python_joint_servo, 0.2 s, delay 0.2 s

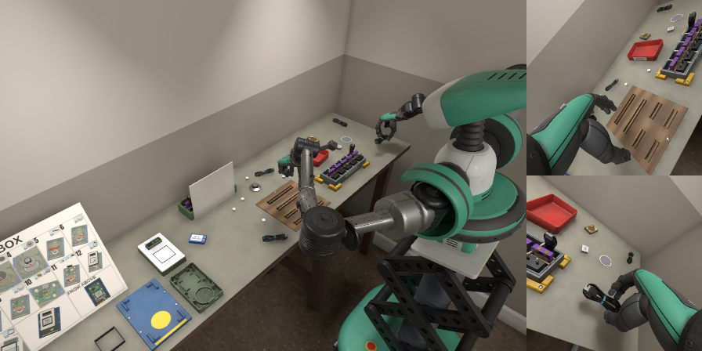R joints 11 110 -23 121 66 -33 52, 461 -395 84, 0 1 -100, 100 -8 0, 27, tips 14 26 124, 23 68 125, 6 67 126, -10 43 56, -22 41 51. L joints 106 71 -94 121 78 -61 29, 487 201 158, -6 2 -100, -91 42 6, 78, tips 15 -1 124, 24 -92 125, 6 -95 125, -10 -40 66, -21 -39 59. Torso joints 219. Base. Camera -127 985 964, 55 -56 -62, -72 -70 0
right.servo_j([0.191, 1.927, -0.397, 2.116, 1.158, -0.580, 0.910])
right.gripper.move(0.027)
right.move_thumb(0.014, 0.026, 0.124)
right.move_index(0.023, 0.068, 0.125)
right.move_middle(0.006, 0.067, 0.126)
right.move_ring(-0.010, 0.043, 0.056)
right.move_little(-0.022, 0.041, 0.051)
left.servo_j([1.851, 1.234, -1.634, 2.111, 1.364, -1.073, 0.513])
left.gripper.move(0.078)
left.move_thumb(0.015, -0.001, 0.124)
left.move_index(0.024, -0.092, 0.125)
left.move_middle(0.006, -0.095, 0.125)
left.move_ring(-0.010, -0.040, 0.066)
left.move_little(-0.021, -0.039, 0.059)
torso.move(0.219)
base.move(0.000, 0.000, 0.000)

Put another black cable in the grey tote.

right.servo_j([-0.146, 1.920, 0.127, 2.149, 1.218, -0.734, 1.079])
right.gripper.move(0.012)
right.move_thumb(0.015, 0.043, 0.120)
right.move_index(0.023, 0.061, 0.124)
right.move_middle(0.006, 0.057, 0.122)
right.move_ring(-0.010, 0.044, 0.055)
right.move_little(-0.021, 0.041, 0.051)
left.servo_j([1.915, 0.796, -1.625, 1.752, 1.492, -1.460, 0.991])
left.gripper.move(0.042)
left.move_thumb(0.015, -0.020, 0.124)
left.move_index(0.024, -0.071, 0.125)
left.move_middle(0.006, -0.076, 0.125)
left.move_ring(-0.010, -0.041, 0.066)
